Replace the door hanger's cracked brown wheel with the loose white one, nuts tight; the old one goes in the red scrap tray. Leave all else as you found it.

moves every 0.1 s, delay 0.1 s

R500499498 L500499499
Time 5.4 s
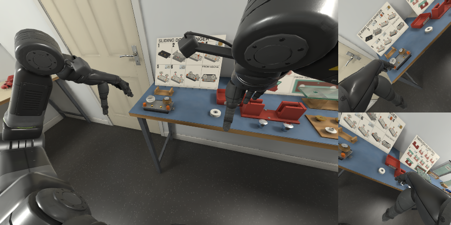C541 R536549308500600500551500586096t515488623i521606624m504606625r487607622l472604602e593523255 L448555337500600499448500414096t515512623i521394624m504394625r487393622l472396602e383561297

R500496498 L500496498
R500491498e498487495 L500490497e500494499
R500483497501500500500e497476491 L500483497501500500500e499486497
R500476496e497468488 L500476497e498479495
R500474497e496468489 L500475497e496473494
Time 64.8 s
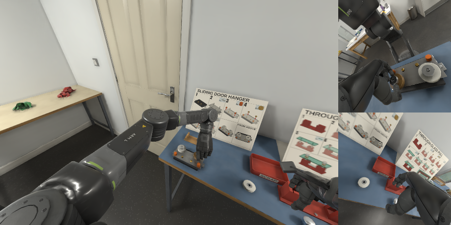C533 R601606292500600500568500574059t515510624i523584625m506584625r490540567l478539560e631552209 L537630348500600500527500596015t517475607i517434608m507456574r491460565l479461559e484564334

L499499500500488500500t500498499i501502499
L499499500500470499500t500495499i501504498m500500498r499500499l500499499
L498499500500455499500t500492497i501506496m500500497r500500497l501500497e455501514
L498499500500447499500i501507497
L498499500500446499500t501492497i501508497m500500497r500500497l501499497e443497510
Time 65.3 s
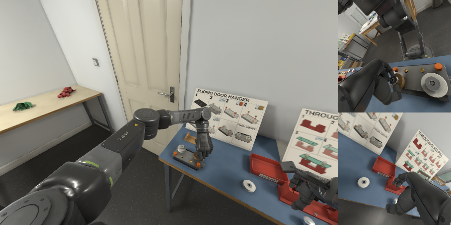C533 R601606292500600500568500574059t515510624i523584625m506584625r490540567l478539560e630552209 L537630349500600500489500599012t517473606i518436607m507456572r490460564l479461558e474565337

L499499500500446499500t501493498m500500497r500500497l501499498
L499498499500447499500m500500497l500500498
L499499499500449499500m500500497r500500497l500500498e456487500
L499499499500453499500
L499499499501461499500m500500497r500499497l500499498e482473500
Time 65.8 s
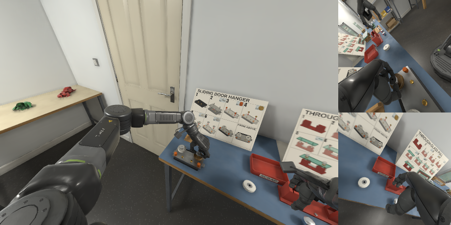C533 R602606292500600500568500574059t515510624i523584625m506584625r490540567l478539560e631552209 L537630349499600500413499549011t517472606i518436608m507456568r490460560l479460554e448562340

L499499499501469499500
L499499499500472499500t501495498i501507498m500500497l500499498
L499499499500473499500t501498499i500504499r499499498
L499499499500474500500m500499499r499498499l500499499e499488499
L499499498500473500500e496509500
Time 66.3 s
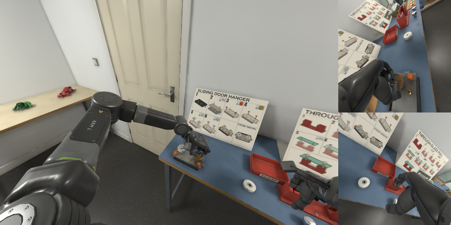C533 R601606292500600500568500574059t515510624i523584625m506584625r490540567l478539560e631552209 L537629349500600500400500493011t517472607i518435608m507456564r490459557l479459552e443549339

Re499498501 L499499499500472500500i501506497r500499501l500500501e493522500
L498500500500471500500i501505498
L498498501501464500500i501505498
L499499500501456499500t500496498i501506498r500500499
L499498500501450499500i501507497m500500499l500500499
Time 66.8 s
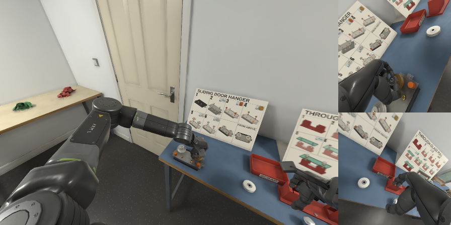C533 R602606292500600500568500574059t515510624i523584625m506584625r490540567l478539560e631551209 L537630349499600500417499444011t518472607i518436608m507455564r490457557l478459552e442556339

L499498500500447499500t500495498i501508497
L499498500500446500500t500496498i501507497r500499499e545512500
L498498499500446500500t500495498i501507497
L498498499501446500500t500496498e547511495
L498498499500445500500t500495497e547509492
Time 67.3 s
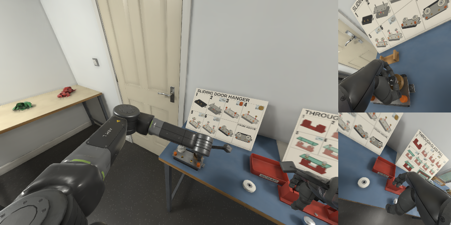C533 R601606292500600500568500574059t515510624i523584625m506584625r490540567l478539560e631551209 L537630349500600499494499400010t518471607i518436608m507455563r490457556l478459551e459564339

L498499498500446501500t500494497i501508497e546495491
L498499498500447501500e546481490
L499498498500447500500e542477489
L499498498500446500500e535488488
L499497498500461500500e523495491
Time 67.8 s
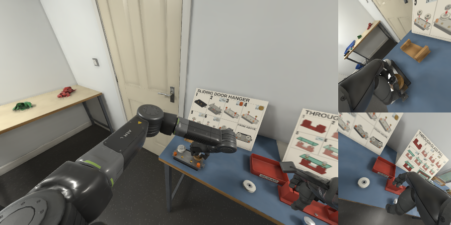C533 R601606292500600500568500574059t515510624i523584625m506584625r490540567l478539560e631551209 L537630348500600500584500446010t518471606i518436608m507455563r490457556l478459551e485559334

L499496498500482500500
hold
hold
hold
hold
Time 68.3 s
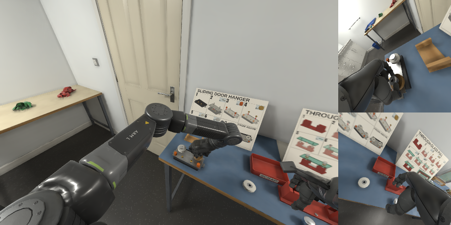C533 R601606292500600500568500574059t515510624i523584625m506584625r490540567l478539560e631551209 L537629348500600500595500470010t519471606i517436608m507455563r490457556l478459551e488559333

L499494500e500493500
L499487500e501489500
L499479501t499498499i501507497e499481500
L497474501t499500500i501505498e500475500
L493467502m500500501r500501501e495468501
